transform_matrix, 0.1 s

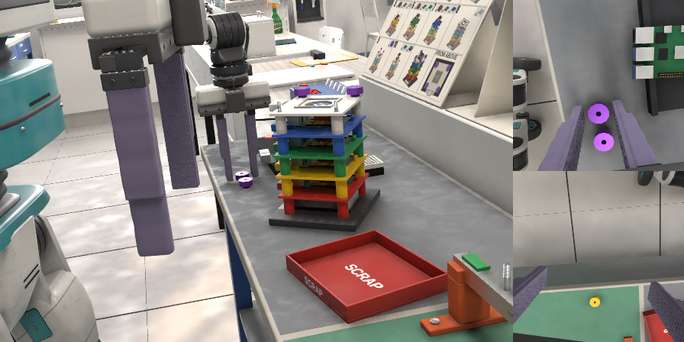R 403 -429 208, 0 0 -100, 0 100 0, 128. L 396 226 19, 0 0 -100, 98 21 0, 36. Base. Camera 510 -901 379, -7 95 -30, 99 4 -11
right matrix: -1.000 0.001 0.000 0.403 0.001 1.000 0.000 -0.429 0.000 0.000 -1.000 0.208; gripper: 0.128
left matrix: -0.214 0.977 -0.001 0.396 0.977 0.214 -0.001 0.226 -0.001 -0.001 -1.000 0.019; gripper: 0.036
base: 0.000 0.000 0.000

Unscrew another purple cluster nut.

left matrix: -0.154 0.988 -0.001 0.401 0.988 0.154 -0.001 0.222 -0.001 -0.001 -1.000 0.048
